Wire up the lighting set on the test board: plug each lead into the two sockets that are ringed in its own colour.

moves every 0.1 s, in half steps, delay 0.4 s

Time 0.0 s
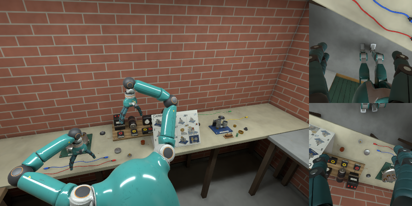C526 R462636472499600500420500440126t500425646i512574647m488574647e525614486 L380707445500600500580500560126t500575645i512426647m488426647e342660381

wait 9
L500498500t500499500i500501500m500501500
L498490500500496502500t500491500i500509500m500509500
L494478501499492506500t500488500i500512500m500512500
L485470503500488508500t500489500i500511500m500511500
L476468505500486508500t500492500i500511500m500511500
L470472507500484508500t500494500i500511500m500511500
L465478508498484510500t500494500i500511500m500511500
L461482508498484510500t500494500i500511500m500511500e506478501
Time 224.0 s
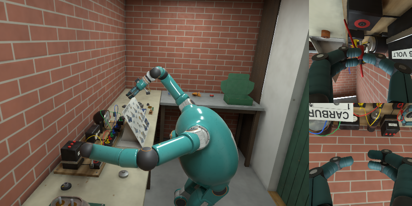C518 R460589564425566499503501400026t500478630i512521631m488521631e518564636 L422659504491555583400497491004t500513630i512494629m488490631e497617429

L494534499502500502500
L496536498e494514505
L498526498
R500500500 L500518500
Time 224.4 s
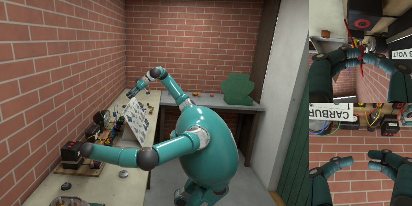C518 R460588564425566499503501400026t500478630i512521631m488521631e518564636 L422660504491555583400497491004t500513630i512494629m488490631e497618429

L500518502
L500512500
L500508500
L500504500
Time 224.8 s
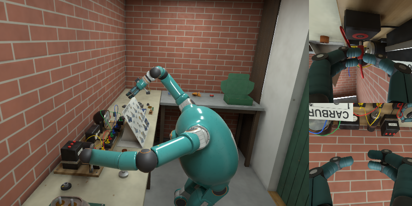C518 R460588564425566499503501400026t500478630i512521631m488521631e518563636 L421666504490555583400496491004t500513630i512494629m488490631e496620430

hold
hold
L500504500t500497499m500505496
L498504500t500493496i500503498m500508494
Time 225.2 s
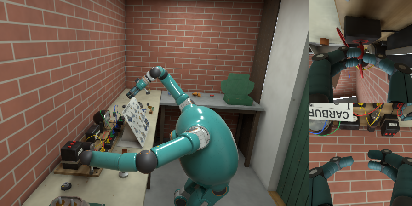C518 R460588564425566499503501400026t500478630i512521631m488521631e518563636 L421668504490554583400496491004t500513630i512494629m488490631e496621430

L498508502t500488493i500507496m500512492
L498512502t500487492i500508496m500513492
L500514498t500487492m500515491
L500516496
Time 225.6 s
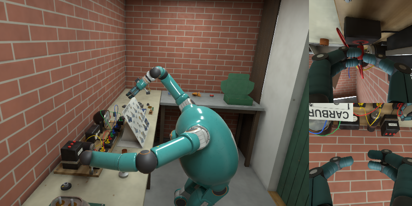C518 R460588564425566499503501400026t500478630i512521631m488521631e518563636 L421668504490555583400496491004t500513630i512494628m488490631e496622430

L502518498
L504518502t500488493
L502516504
L500516504
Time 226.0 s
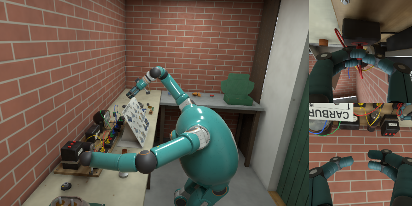C518 R460588564425566499503501400026t500478630i512521631m488521631e518563636 L420669504490554583401496491000t500511629i512501626m488489631e496622431

L500518502
L500520500
L500522500
hold
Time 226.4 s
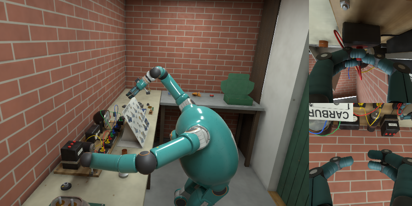C518 R460588564425566499503501400026t500478630i512521631m488521631e518563636 L421670504490554584401495491000t500511629i512501626m488489631e496623431

Lt500488492m500515493
L500522500498500498500
L500520500t500491494m500511495
L500516500t500497499i500501500m500504499
L502510500t500501500i500499500m500499500
L502504502t500503500i500498500m500498500
L500498502t500503500i500496500m500497500
L500490498t500504500i500495500m500495500
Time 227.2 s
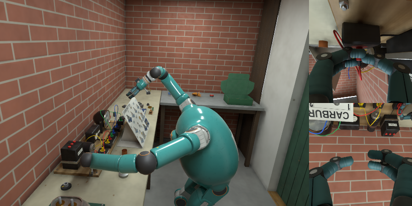C518 R460588564425566499503501400026t500478630i512521631m488521631e518564636 L420671505490554584401495491000t500510628i512501625m488489631e496623431

L501482492t500511501i500484503m500489500
L503472486t500508501i500484504m500492500
L502466480i500487503m500496500
L505464467i500493502
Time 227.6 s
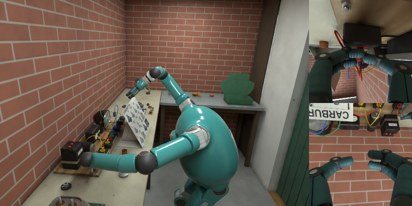C518 R460588564425566499503501400026t500478630i512521631m488521631e518564636 L421670504490555583400496491005t500514629i512497625m488486631e496623431

L506466457i500496502m500501500
L503478470
hold
hold
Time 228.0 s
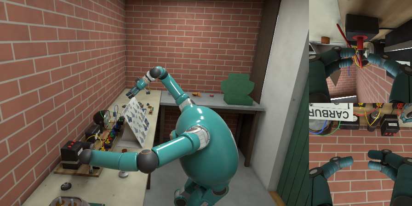C518 R460588564425566499503501400026t500478630i512521631m488521631e518563636 L421663500490555583401496491025t500522630i512482629m488478631e498619428

hold
L507484491
L516464480
L525444473
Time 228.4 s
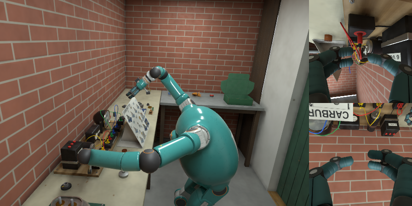C518 R460588564425566499503501400026t500478630i512521631m488521631e518563636 L422660496490555583401496491026t500522630i512480631m488479631e499618427

L531436473
L536432474
L538432476
L542432478
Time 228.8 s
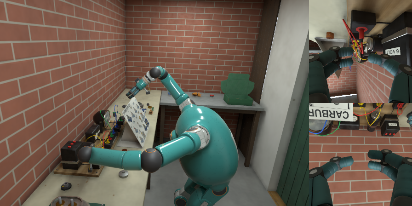C518 R460588564425566499503501400026t500478630i512521631m488521631e518563636 L425653492490555583401496491026t500522630i512480631m488479631e503614424

L542436481
L535450486
L525468489e523478492
L514484495
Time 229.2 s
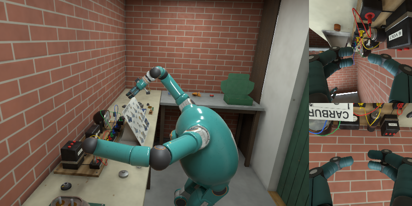C518 R460588564425566499503501400026t500478630i512521631m488521631e518563636 L433638487490555583401496491026t500522630i512480631m488479631e511607418

hold
hold
hold
hold
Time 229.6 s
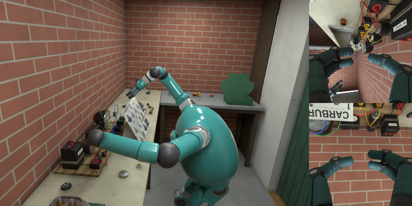C518 R460588564425566499503501400026t500478630i512521631m488521631e518563636 L438630484490555583401496491026t500522630i512480631m488479631e517603416

hold
hold
hold
hold
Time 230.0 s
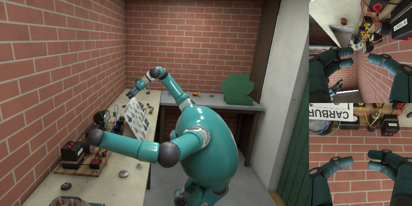C518 R460588564425566499503501400026t500478630i512521631m488521631e518563636 L438630484490555583401496491026t500522630i512480631m488479631e517603416

hold
hold
hold
hold
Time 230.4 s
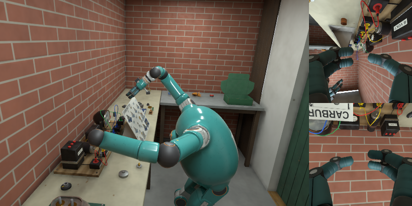C518 R460588564425566499503501400026t500478630i512521631m488521631e518563636 L438630484490555583401496491026t500522630i512480631m488479631e517603416

done
